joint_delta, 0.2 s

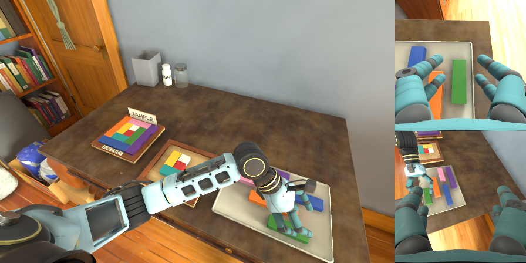R joints 59 60 -24 87 -70 89 -142, 535 -284 344, 32 73 -60, 94 -30 14, 112, tips 19 -66 131, 19 66 131, -19 66 131, -19 -66 131. L joints 35 12 -48 100 61 -74 57, 429 -109 92, 1 -71 -70, -100 -2 0, 52, tips 19 34 131, 19 -34 131, -19 -34 131, -19 34 131. Torso joints 655. Base. Camera 129 35 582, 66 33 -67, 44 -90 0

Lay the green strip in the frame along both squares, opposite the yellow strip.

L491500495486496515486490t500496500i500504500m500504500r500496500
